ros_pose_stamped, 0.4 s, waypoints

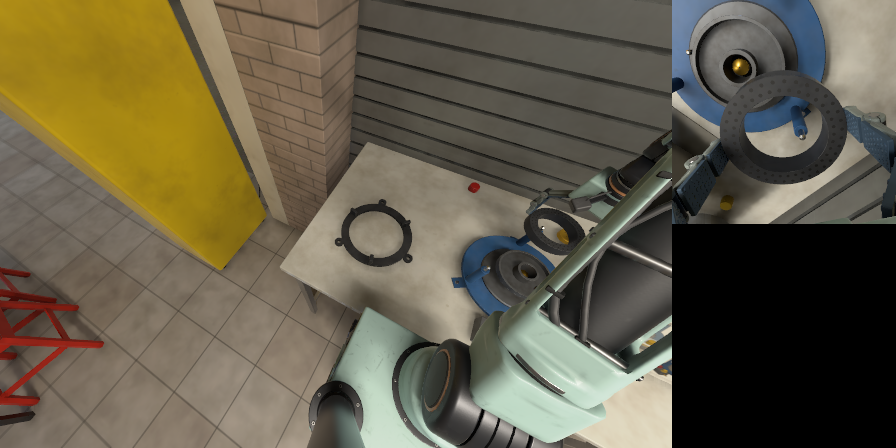R 513 -178 191, 11 -6 -99, 49 87 0, 127. Base. Camera -20 168 710, 45 25 -86, 49 -87 0
pose: {position: {x: 0.5133, y: -0.1775, z: 0.1908}, orientation: {x: 0.254, y: 0.965, z: -0.015, w: 0.061}}
gripper: {position: 0.1273}
base: {forward: 0.0000, left: 0.0000, turn_left: 0.000}

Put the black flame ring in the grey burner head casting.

pose: {position: {x: 0.4385, y: -0.1866, z: 0.1457}, orientation: {x: 0.255, y: 0.965, z: -0.015, w: 0.057}}
gripper: {position: 0.1179}
base: {forward: -0.0001, left: -0.0001, turn_left: 0.000}
